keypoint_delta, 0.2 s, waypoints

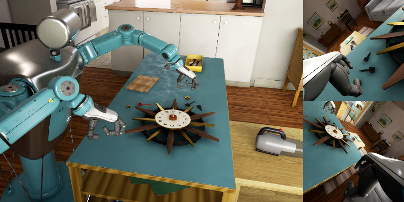R -136 492 673, 0 100 0, 97 0 22, 28, tips 16 17 107, 17 77 107, 6 44 74. L 195 586 1242, -1 100 -1, -99 -1 14, 22, tips 17 -21 107, 17 -73 108, 6 -43 74. Base. Camera 655, 1 47 88, 100 -1 0

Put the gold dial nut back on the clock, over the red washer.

R500500500496500499505500501t500500500i500500500m500500500 L509524525496500500506500500t500500500i500500500m500500499 B500500500
